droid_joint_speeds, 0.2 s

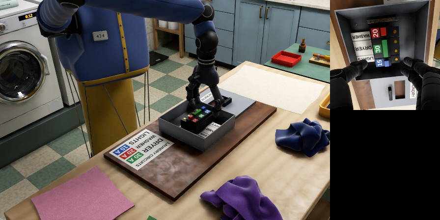R joints 117 1 -111 92 -69 27 -13, 715 189 105, -2 0 -100, -97 -24 2, 90, tips 0 -57 176, 15 57 178, -15 55 178. Torso joints 593. Base. Camera 1712 -386 808, -79 32 -53, 41 91 -5

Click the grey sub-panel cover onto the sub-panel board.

[0.12, 0.08, 0.22, 0.07, -0.12, -0.01, 0.47, 0.41, 0.000, 0.000, 0.000, 0.000, 0.000, 0.000, 0.000, 0.000, 0.000, 0.000, 0.000, 0.000, 0.00]
